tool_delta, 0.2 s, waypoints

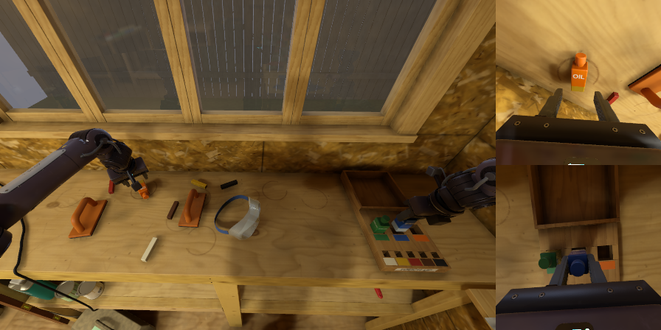R 502 539 332, 1 96 26, 100 0 -2, 32. L -434 561 512, -23 90 37, -82 2 -57, 56. Base. Head 0 43. Camera 1646, 0 69 73, 100 0 0

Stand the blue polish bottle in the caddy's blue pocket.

R500501502500499500495 L500499513499504500500 B500500500
